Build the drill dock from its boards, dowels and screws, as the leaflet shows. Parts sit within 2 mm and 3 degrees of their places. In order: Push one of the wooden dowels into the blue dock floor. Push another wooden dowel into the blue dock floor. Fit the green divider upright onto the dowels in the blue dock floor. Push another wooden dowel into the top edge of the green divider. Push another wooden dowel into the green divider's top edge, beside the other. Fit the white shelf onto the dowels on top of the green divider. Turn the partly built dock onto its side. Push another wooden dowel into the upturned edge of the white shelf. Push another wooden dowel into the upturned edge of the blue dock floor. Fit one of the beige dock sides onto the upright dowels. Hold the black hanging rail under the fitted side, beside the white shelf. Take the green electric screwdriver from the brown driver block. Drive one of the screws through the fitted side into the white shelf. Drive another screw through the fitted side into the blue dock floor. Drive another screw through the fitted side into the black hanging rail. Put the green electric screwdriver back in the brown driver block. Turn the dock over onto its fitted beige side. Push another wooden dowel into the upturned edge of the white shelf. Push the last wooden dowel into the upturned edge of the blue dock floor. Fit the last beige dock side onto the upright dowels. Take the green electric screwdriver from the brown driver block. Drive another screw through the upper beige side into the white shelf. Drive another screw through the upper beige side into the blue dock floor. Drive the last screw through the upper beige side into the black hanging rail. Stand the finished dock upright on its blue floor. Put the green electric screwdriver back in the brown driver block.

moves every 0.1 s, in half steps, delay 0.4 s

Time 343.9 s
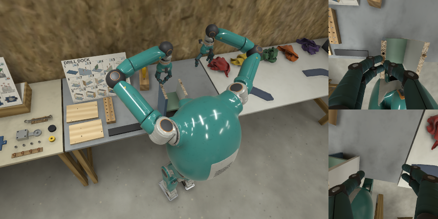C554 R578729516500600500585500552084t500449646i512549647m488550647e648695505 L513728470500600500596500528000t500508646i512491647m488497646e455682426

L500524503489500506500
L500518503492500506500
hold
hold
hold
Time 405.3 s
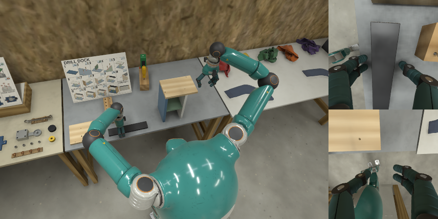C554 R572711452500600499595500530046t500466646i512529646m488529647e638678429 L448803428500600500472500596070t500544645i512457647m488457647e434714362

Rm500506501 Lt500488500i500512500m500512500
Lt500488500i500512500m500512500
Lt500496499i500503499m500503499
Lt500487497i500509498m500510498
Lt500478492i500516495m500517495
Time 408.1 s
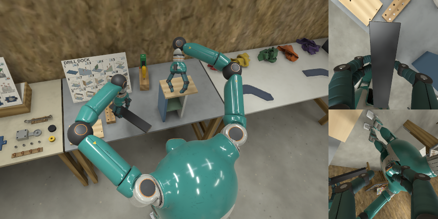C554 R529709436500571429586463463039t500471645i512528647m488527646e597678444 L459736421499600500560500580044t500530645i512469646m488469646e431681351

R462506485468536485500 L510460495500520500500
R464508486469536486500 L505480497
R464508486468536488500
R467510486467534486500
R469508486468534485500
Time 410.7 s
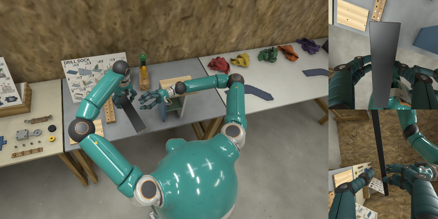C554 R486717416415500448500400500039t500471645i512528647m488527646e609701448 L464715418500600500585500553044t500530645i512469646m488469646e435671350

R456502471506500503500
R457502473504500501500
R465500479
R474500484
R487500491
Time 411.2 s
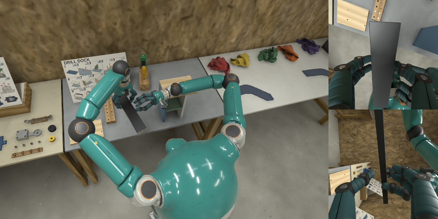C554 R479717412415501447503400494039t500471645i512528647m488527646e602702449 L464715418500600500585500553044t500530645i512469646m488469646e435671350

hold
hold
hold
Rt500504500i500496500m500497500
Ri500495500m500496500
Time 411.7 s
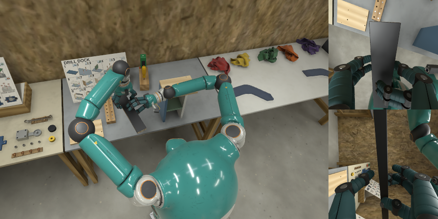C554 R470717407415502447503400492039t500471645i512528647m488527646e593704450 L464715417500600500585500553044t500530645i512469646m488469646e435671350

Rt500505500i500495500m500496500
Rt500504500i500495500m500496500
Rt500504500i500495500m500496500
Rt500504500i500495500m500496500
Rt500504500i500495500m500496500
Rt500504500i500495500m500496500
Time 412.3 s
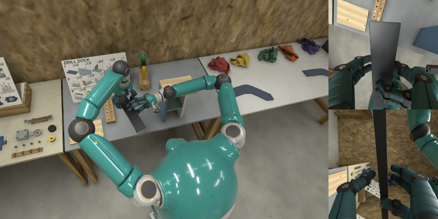C554 R470717407415502447503400492032t500475645i512524647m488524646e593704450 L464715418500600500585500553044t500530645i512469646m488469646e435671350

Rt500504500i500495500m500496500
Rt500504500i500495500m500496500
Rt500504500i500495500m500496500
Rt500499500i500500499m500496500
Rt500499500i500500499m500496500
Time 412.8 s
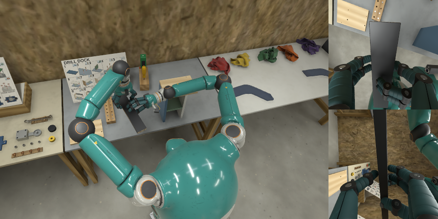C554 R470717407415502447503400492019t500481645i512517647m488519646e593704450 L464715418500600500585500553044t500530645i512469646m488469646e435671350

Rt500502499i500497499m500501500
Rt500519492i500484494m500488495
Rt500534480i500472487m500476488
Rt500542469i500465479m500467480
Rt500540470i500465479m500468481
hold
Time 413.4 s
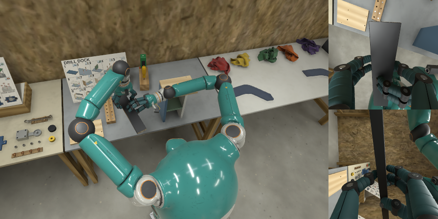C554 R470717407415502447503400492014t500483646i512514646m488514647e593704450 L464715418500600500585500553044t500530645i512469646m488469646e435671350

Rt500539471
L500500500
Lt500481494i500515497m500517496
Lt500493499i500505499m500506499
Lt500501500i500499500m500499500
Lt500502500i500498500m500498500
Lt500503500i500497500m500497500
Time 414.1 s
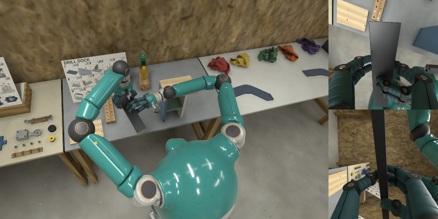C554 R470717407415501447503400492009t500487644i512512646m488513645e593704450 L464715418500600501585500553044t500530645i512469646m488469646e435671350

Lt500504500i500496500m500496500
Lt500509500i500493500m500493500
Lt500507500
Lm500496500
hold
hold
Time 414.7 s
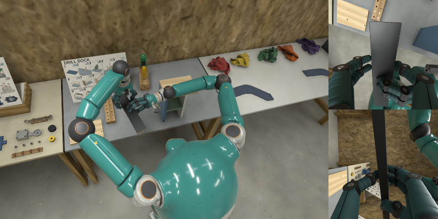C554 R470717407415502447503400492009t500487644i512512646m488513646e593704450 L464715418500600500585500553051t500534645i512466646m488466647e435671350

Rt500538472i500464478
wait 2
R506512505 L500458500
R518522510 L500420500
R542512522 L501438501
R567496533
R586486542e586464488 L500500500
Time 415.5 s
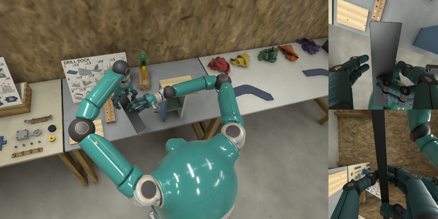C554 R470718407415502447503400492009t500487644i512512646m488513646e593704450 L464714417500600500585500553064t500541645i512460646m488460647e435671350

R596482543e594458479
R602482543e595462472
R603482544
R603486547
R602488545
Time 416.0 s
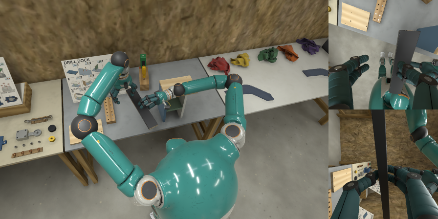C554 R487718415415502447503400492009t500487644i512512646m488513646e607702448 L464704418500600500585500553064t500541645i512460646m488460647e438667351

R603490544
R604490545
R603490547t500538473
R603492547499500501500
R602494545
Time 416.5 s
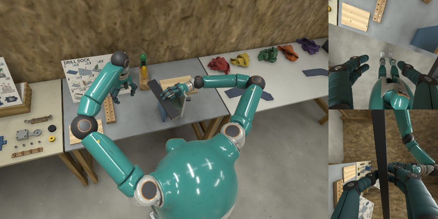C554 R515715427415502447503400492009t500487644i512512646m488513646e632694438 L464704418500600500585500553064t500541645i512460646m488460647e438667351

R603494547
R603494547
R600496547
R592498542
R580498537
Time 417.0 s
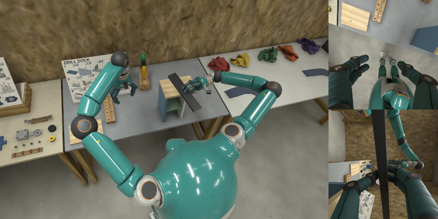C554 R543713440415501447503400492009t500487644i512512646m488513646e648690426 L464704418500600500585500553064t500541645i512460646m488460647e438667351

R561498528
R539498519
R520500510
hold
hold
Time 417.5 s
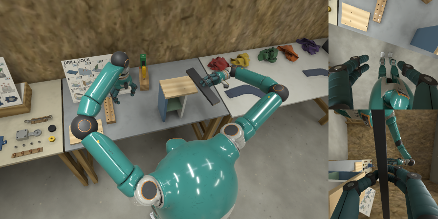C554 R568712451415501447503400492009t500487644i512512646m488513646e653688419 L464704418500600500585500553064t500541645i512460646m488460647e438667351

hold
B501500497
Rt500538474i500464477m500468481 B505498490
B511495479
B516493467
B521491457
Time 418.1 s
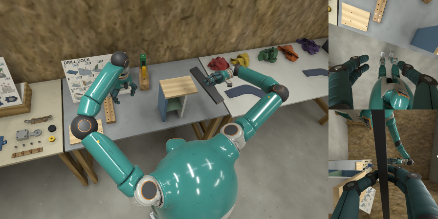C554 R572712452415501447503400492009t500487644i512512646m488513646e653688419 L464704418500600500585500553064t500541645i512460646m488460647e438667351

B526489448
B529487440
B532485433
B535484428
B537483425
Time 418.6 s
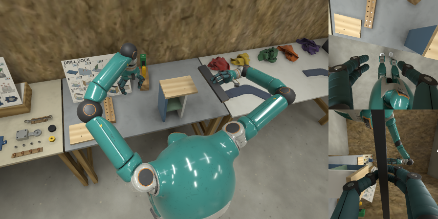C554 R585712457410501457503400492009t500487644i512512646m488513646e660688416 L473704435500600500590500543064t500541645i512460646m488460647e439667368

B537483423
B537483423
B536483424
B535484428
B532485432
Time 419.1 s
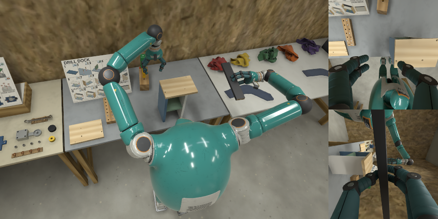C554 R615712463402501483500400491009t500487644i512512646m488513646e677688403 L502704472500600500599500517064t500541645i512460646m488460647e451667414

B529486439
B526488447
B522491456
Rt500537475i500463476 B517493465
B511495476
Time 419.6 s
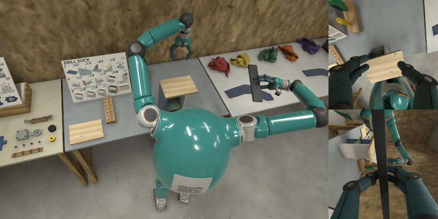C554 R648712461401501510498400492009t500487644i512512646m488513646e690688385 L541704500500600500599500490064t500541645i512460646m488460647e477667459

B506498487
hold
hold
hold
hold
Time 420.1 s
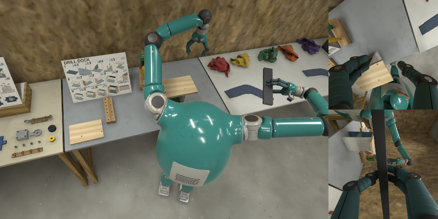C554 R663712456403501524497400492009t500487644i512512646m488513645e696688374 L563704509500600500597500476064t500541645i512460646m488460647e496667480

hold
hold
hold
L477510511500498500500
L452520524500494500500
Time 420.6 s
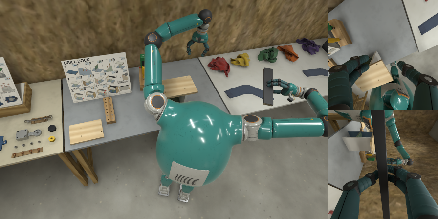C554 R663712455403501524497400492009t500487644i512512646m488513645e695688374 L563704509500600500597500476064t500541645i512460646m488460647e497667481

L427530537500492500500
L412536545500490500500
L406538548500490500500
L406538548500490500500
L406540548500488500500
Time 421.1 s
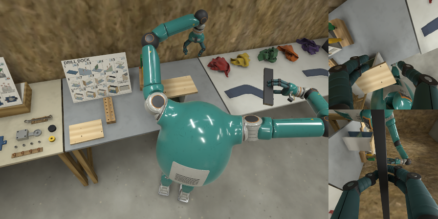C554 R663712455403501524497400492009t500487644i512512646m488513645e696688374 L556706512500600500598500479064t500541645i512460646m488460647e493669481

L404540548500488500500
L404540548500490500500e453518487
L405540549500490500500
L406538548501488501500
L406538548501488501500
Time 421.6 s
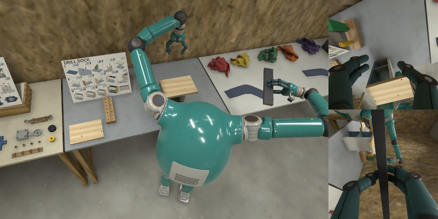C554 R663712455403501524497400492009t500487644i512512646m488513645e696688374 L530717526500600500599500489064t500541645i512460646m488460647e475676480

L405538549500490500500
L405540549500490500500
L405540549501488501500
L410538546501490501500
L431536535501492501500
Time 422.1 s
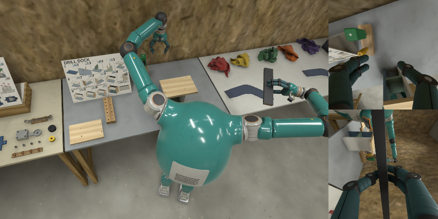C554 R663712455403501524497400492009t500487644i512512646m488513645e696688374 L504728539500600500600500499064t500541645i512460646m488460647e465682477

L456534522
L478534513500498500500
L492534506
Rt500537476i500463475m500467480 L499520501
L500506500
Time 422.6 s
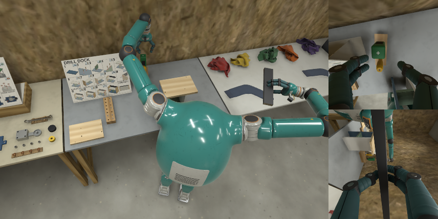C554 R663712455403501524497400492009t500487644i512512646m488513645e696688374 L481739551500600500600500508064t500541645i512460646m488460647e463689479

hold
hold
L500500500
hold
L499502499
L496512499503498500500
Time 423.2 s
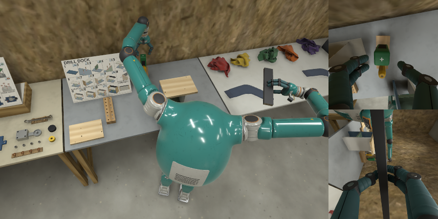C554 R663712455403501524497400492009t500486644i512512646m488513645e696688374 L479744552500600500600500509064t500541645i512460646m488460647e463692479

L494524500503496500500
L494540500
L497550500501498499500
L499554501
L499554501e499516501
L500556500
L501554501
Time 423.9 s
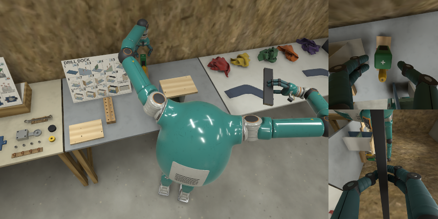C554 R663712455403501524497400492009t500486644i512512646m488513645e696688374 L478749552500600501599500510064t500541645i512460646m488460647e461694479

L501552501
L500544500
L499536499
L500526500
L500512500
